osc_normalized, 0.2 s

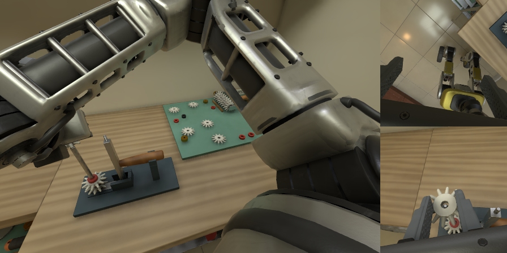R 450 -52 1069, 77 -19 -62, -24 -97 0, 32. L 365 233 1301, 0 0 -100, 0 -100 0, 110. Base. Head -46 37. Camera 101 -62 1270, 56 -57 -60, -72 -70 0

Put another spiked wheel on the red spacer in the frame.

[0.002, -0.001, -0.082, 0.000, 0.000, 0.000, 0.54, 0.000, 0.000, 0.000, 0.000, 0.000, 0.000, -1.00, 0.000, 0.000, 0.000, 0.000, 0.000]
